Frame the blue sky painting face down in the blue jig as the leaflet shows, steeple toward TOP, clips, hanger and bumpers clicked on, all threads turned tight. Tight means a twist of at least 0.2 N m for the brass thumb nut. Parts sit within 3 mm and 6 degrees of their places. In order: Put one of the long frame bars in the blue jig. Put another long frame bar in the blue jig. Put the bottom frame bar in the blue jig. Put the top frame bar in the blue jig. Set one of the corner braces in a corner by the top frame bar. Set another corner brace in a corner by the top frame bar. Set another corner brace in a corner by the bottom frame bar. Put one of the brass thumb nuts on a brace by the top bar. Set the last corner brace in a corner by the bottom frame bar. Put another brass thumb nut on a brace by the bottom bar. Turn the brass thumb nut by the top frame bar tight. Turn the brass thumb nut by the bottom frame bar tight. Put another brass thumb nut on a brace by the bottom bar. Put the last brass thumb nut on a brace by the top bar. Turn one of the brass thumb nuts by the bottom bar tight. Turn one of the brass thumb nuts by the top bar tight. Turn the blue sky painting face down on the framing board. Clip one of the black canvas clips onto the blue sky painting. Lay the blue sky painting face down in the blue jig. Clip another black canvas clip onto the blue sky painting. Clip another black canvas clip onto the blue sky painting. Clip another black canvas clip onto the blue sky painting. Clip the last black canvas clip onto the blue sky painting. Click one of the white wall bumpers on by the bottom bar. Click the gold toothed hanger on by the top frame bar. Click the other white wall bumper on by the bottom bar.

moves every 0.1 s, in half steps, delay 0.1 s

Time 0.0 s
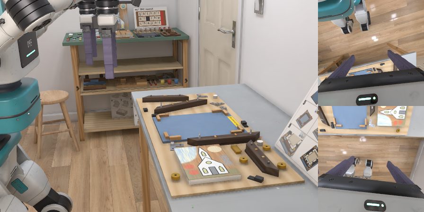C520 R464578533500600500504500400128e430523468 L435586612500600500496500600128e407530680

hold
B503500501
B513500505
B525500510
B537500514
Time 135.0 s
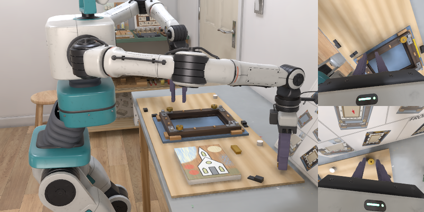C520 R589643502500600499478499403038e520563478 L517629608501600500597499475032e485537672

L463500472
L480500483499502501500
L491500492
hold
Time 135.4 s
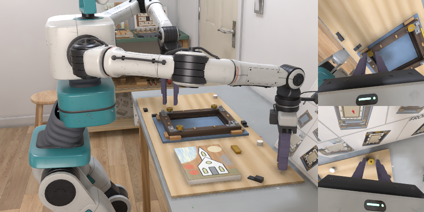C520 R589643502500600499478499403038e520563478 L510629603500600500596500472032e486535669

hold
R500500500501500501462
hold
hold
hold
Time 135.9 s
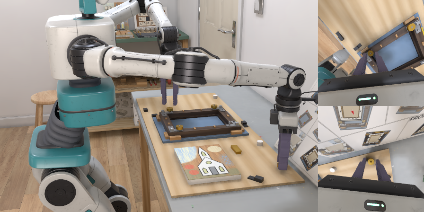C520 R589643502499600500478500403028e520563478 L509629602500600500596500472032e486536669

hold
hold
R500482500 L499512501
R500460500 L497522503
R499436504 L497522503
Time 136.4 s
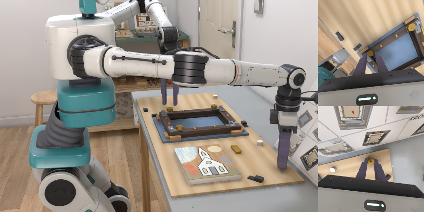C520 R589642502499600500478500402024e520562478 L509630603500600500596500472032e486536669

R493424513500498500500e497460497 L499518501
R482440538499484501500 L499512501
R470464566499468501500 L500504500
R462486591500456500500
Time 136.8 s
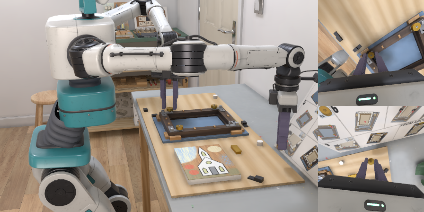C520 R588628506500600500483500402024e519555477 L509634603500600500596500472032e487538669

R456496603500450500500
R454500608500450500500
R451500611501450501500
R452500610501450501500e515490539
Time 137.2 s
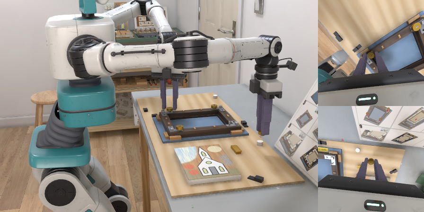C520 R579626527500600499518499402024e520553480 L509634603500600500596500472032e487538669

R454500608501450501500
R452500607501452501500
R453500603501454501500
R462502585500460500500
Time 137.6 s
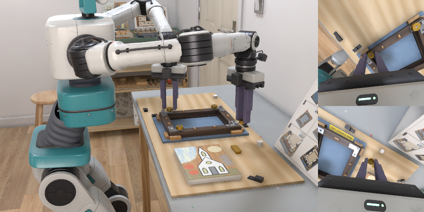C520 R568626551500600499553499415024e524552491 L509634603500600500596500472032e487538669

R471506564500470500500
R485510536501484501500
R496512510 L500500500500500500489
R500508500
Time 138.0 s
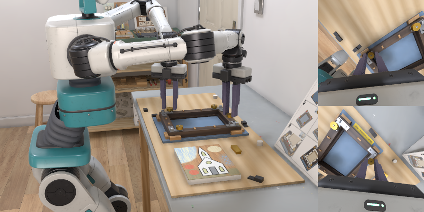C520 R562628566500600499571499430024e527553500 L509634603500600500596500472032e487538669

R501502499501500499500
hold
hold
hold
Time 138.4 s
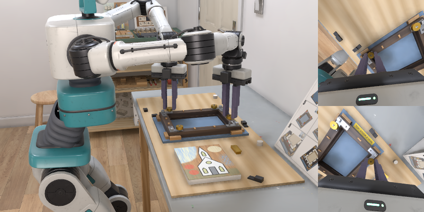C520 R562629566500600500572500430024e527553500 L509634603500600500596500472025e487538669

R500500500500490500500
R500502500500482500500
R500506500500486500500
R500510500
